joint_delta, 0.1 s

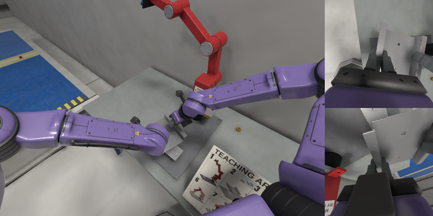R joints 135 47 27 121 80 37 42, 493 -201 190, 33 23 -91, -25 96 15, 18. L joints 108 2 64 108 -87 -83 -27, 442 -68 192, 51 0 -86, 25 -96 15, 18. Torso joints 813. Base. Head -18 48. Camera 126 -25 747, 64 -21 -74, -31 -95 0

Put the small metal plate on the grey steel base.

R450523484473524457372482 L476395470442523474633482 B500500500 E501500
